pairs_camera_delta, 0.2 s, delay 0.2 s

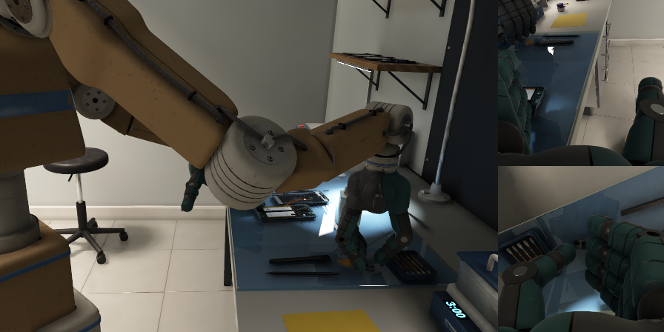R 246 173 830, -1 95 32, -95 -11 28, 13, tips 0 -21 180, 43 18 183, 14 18 183, -14 18 183, -43 18 183. L -62 74 1030, 33 55 -76, -94 19 -28, 156, tips 0 97 180, 43 -93 183, 14 -93 183, -14 -93 183, -43 -93 183. Camera 459, 4 -94 -33

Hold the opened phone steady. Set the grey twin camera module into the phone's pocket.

R: position x=+0 y=+6 z=+2 grip=-1 thumb thumb_x=+0 thumb_y=+0 thumb_z=+0 index index_x=+0 index_y=+0 index_z=+0 middle middle_x=+0 middle_y=+0 middle_z=+0 ring ring_x=+0 ring_y=+0 ring_z=+0 little little_x=+0 little_y=+0 little_z=+0 | L: position x=+0 y=+2 z=+1 rotation rx=+0.1 ry=+0.0 rz=+0.0
